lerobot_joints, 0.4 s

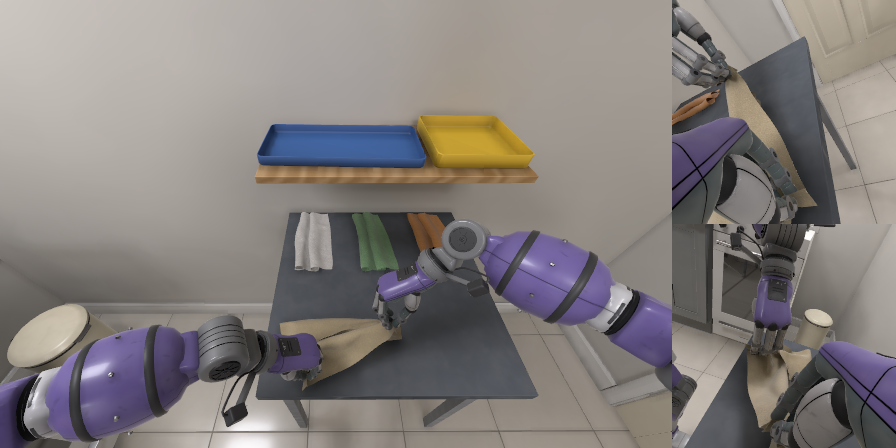R joints 59 47 -62 98 95 -69 -43, 364 -118 119, -29 0 -96, 10 99 -3, 0, tips 15 44 122, 21 56 125, 5 54 124, -13 51 122. L joints 43 50 -72 118 44 -43 -5, 292 65 39, -3 0 -100, -36 93 1, 0, tips 16 -44 122, 21 -57 125, 4 -54 124, -13 -52 122. Torso joints 496. Base. Head 0 45. Camera 131 0 632, 71 0 -70, 0 -100 0
{"right_j1.pos": 59.0, "right_j2.pos": 47.2, "right_j3.pos": -61.6, "right_j4.pos": 98.1, "right_j5.pos": 94.5, "right_j6.pos": -68.9, "right_j7.pos": -43.0, "right_grip.pos": 0, "right_thumb_x.pos": 15.3, "right_thumb_y.pos": 43.7, "right_thumb_z.pos": 122.4, "right_index_x.pos": 20.7, "right_index_y.pos": 56.1, "right_index_z.pos": 125.0, "right_middle_x.pos": 4.6, "right_middle_y.pos": 53.9, "right_middle_z.pos": 124.3, "right_ring_x.pos": -12.5, "right_ring_y.pos": 50.9, "right_ring_z.pos": 121.9, "left_j1.pos": 43.0, "left_j2.pos": 50.0, "left_j3.pos": -72.0, "left_j4.pos": 117.5, "left_j5.pos": 44.4, "left_j6.pos": -42.7, "left_j7.pos": -4.8, "left_grip.pos": 0, "left_thumb_x.pos": 16.2, "left_thumb_y.pos": -44.2, "left_thumb_z.pos": 122.0, "left_index_x.pos": 21.0, "left_index_y.pos": -57.2, "left_index_z.pos": 125.2, "left_middle_x.pos": 4.1, "left_middle_y.pos": -53.9, "left_middle_z.pos": 123.9, "left_ring_x.pos": -12.8, "left_ring_y.pos": -52.3, "left_ring_z.pos": 121.8, "t1.pos": 495.6, "forward.pos": 0.0, "left.pos": 0.0, "turn_left.pos": 0.0, "pan.pos": 0.0, "tilt.pos": 44.7}

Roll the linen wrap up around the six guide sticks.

{"right_j1.pos": 59.0, "right_j2.pos": 47.2, "right_j3.pos": -61.6, "right_j4.pos": 98.0, "right_j5.pos": 94.5, "right_j6.pos": -68.9, "right_j7.pos": -43.0, "right_grip.pos": 1, "right_thumb_x.pos": 16.4, "right_thumb_y.pos": 51.9, "right_thumb_z.pos": 119.3, "right_index_x.pos": 20.2, "right_index_y.pos": 48.4, "right_index_z.pos": 122.1, "right_middle_x.pos": 4.7, "right_middle_y.pos": 52.3, "right_middle_z.pos": 123.6, "right_ring_x.pos": -12.5, "right_ring_y.pos": 51.7, "right_ring_z.pos": 121.9, "left_j1.pos": 51.0, "left_j2.pos": 52.4, "left_j3.pos": -73.4, "left_j4.pos": 116.1, "left_j5.pos": 62.3, "left_j6.pos": -44.8, "left_j7.pos": -16.7, "left_grip.pos": 0, "left_thumb_x.pos": 17.2, "left_thumb_y.pos": -54.2, "left_thumb_z.pos": 118.0, "left_index_x.pos": 20.4, "left_index_y.pos": -48.1, "left_index_z.pos": 122.0, "left_middle_x.pos": 4.1, "left_middle_y.pos": -52.0, "left_middle_z.pos": 123.2, "left_ring_x.pos": -12.8, "left_ring_y.pos": -51.8, "left_ring_z.pos": 121.8, "t1.pos": 495.6, "forward.pos": -0.2, "left.pos": 0.0, "turn_left.pos": 0.0, "pan.pos": 0.0, "tilt.pos": 44.7}
